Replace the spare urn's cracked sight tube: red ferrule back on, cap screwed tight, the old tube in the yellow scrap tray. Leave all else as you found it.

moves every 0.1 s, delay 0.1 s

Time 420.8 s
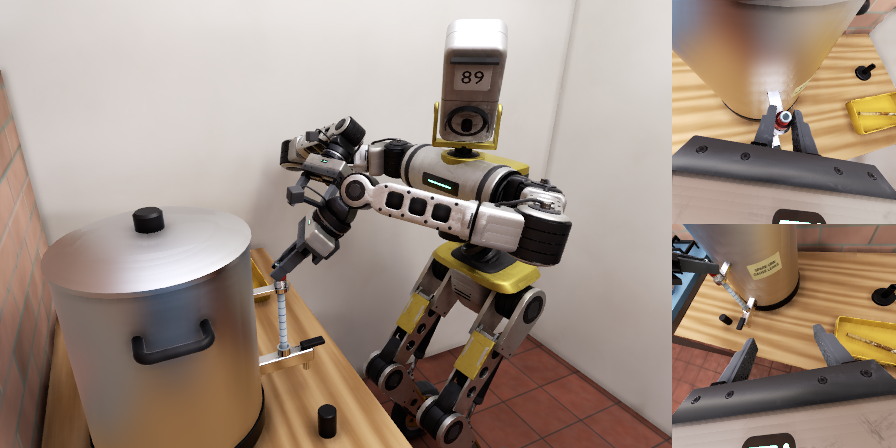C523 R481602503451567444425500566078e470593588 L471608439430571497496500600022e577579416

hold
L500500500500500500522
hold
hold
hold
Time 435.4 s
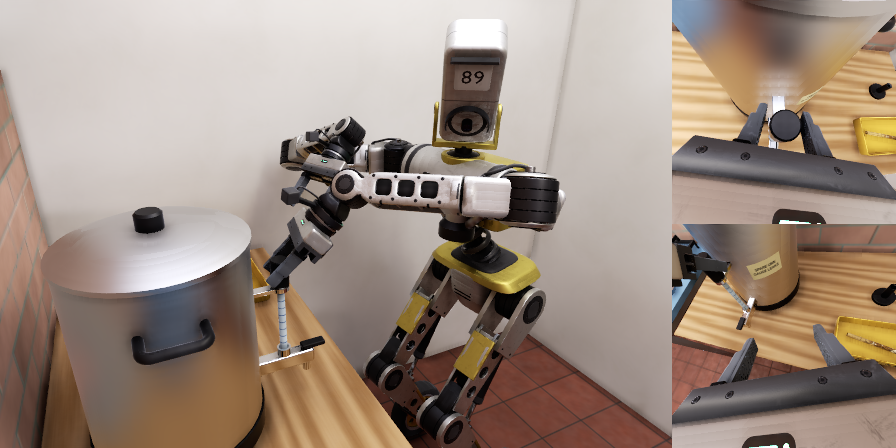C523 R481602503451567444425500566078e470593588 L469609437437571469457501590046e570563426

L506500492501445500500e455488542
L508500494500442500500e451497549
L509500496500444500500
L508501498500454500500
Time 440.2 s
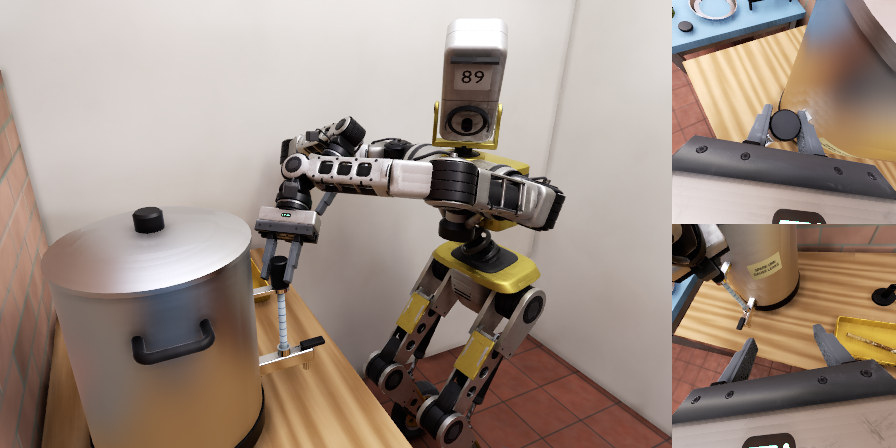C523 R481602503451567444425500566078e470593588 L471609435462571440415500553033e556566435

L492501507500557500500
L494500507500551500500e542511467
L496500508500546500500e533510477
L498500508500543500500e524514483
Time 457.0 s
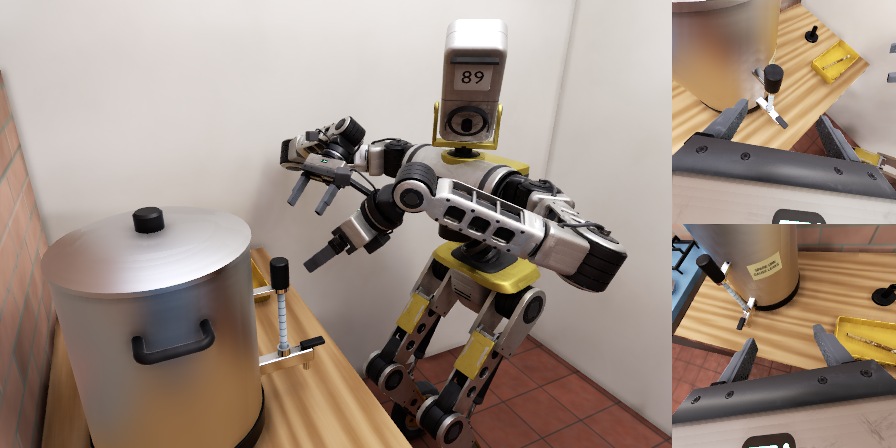C523 R481602503451567444425500566078e470593588 L497597436433569528539500592104e599586410

L521497500500485500505
L519497500501487500500
L515497500501489501500
L510499500500492500500
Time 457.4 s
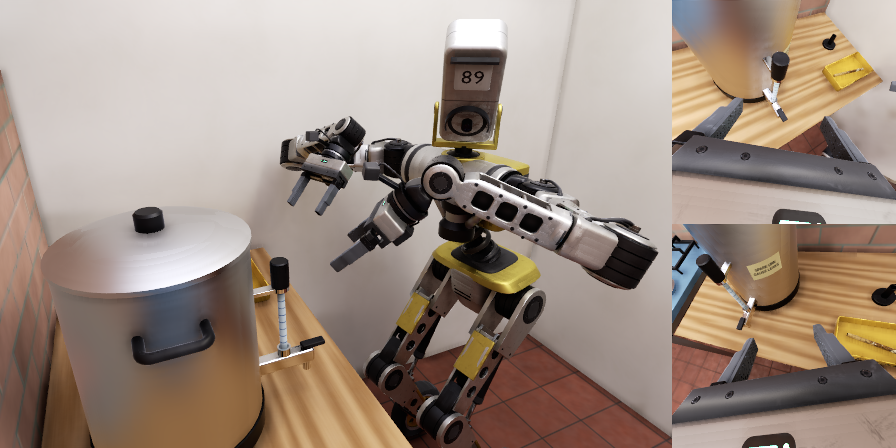C523 R481602503451567444425500566078e470593588 L504596436429568517523500597109e608585409

L506499500500496500500
hold
hold
hold
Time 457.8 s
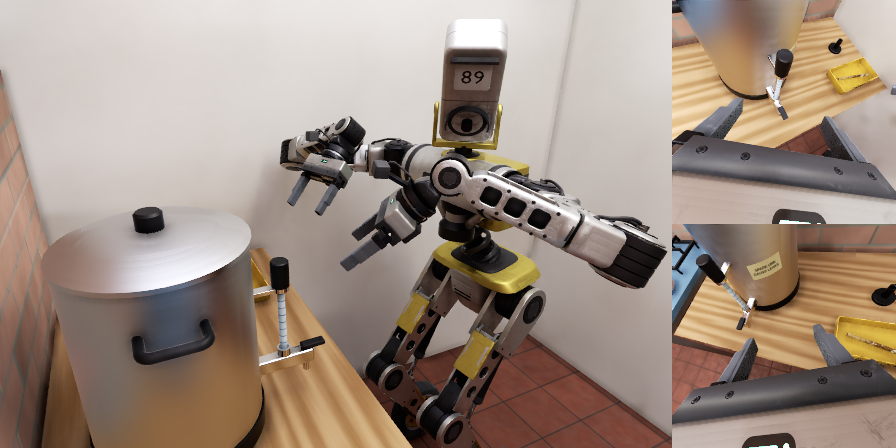C523 R481602503451567444425500566078e470593588 L506595436428568514519500598109e610584410

hold
hold
hold
hold
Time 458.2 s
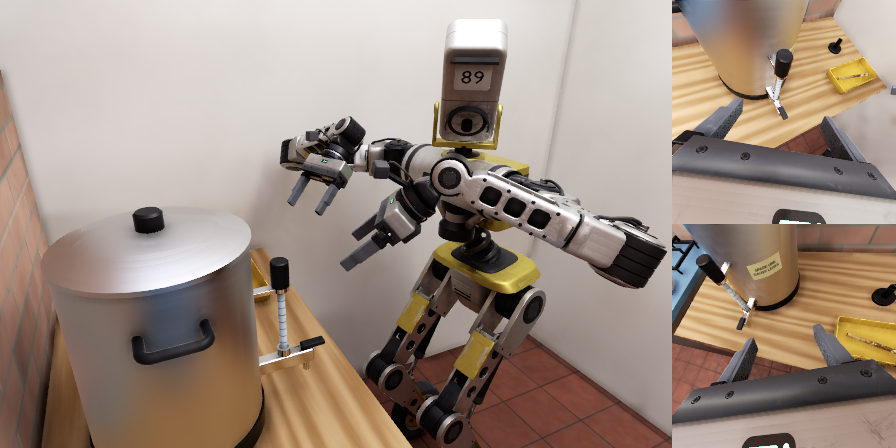C523 R481602503451567444425500566078e470593588 L506595436428568514520500598109e610584410

hold
hold
hold
hold
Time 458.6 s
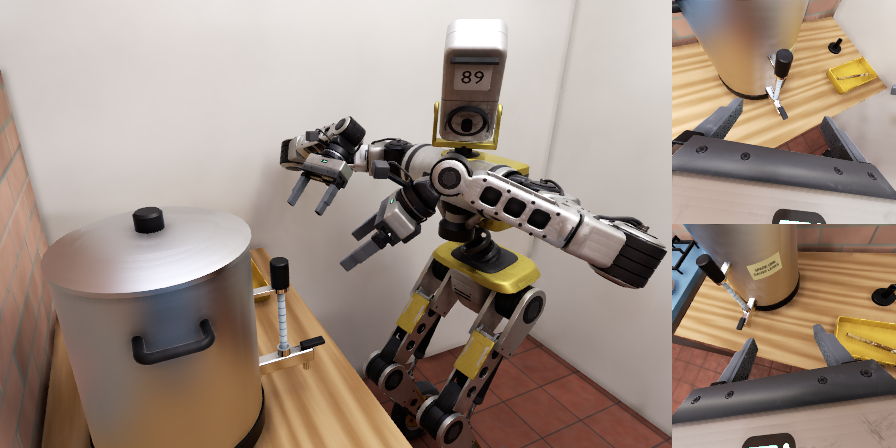C523 R481602503451567444425500566078e470593588 L506596436428568514520500598109e610584410

done
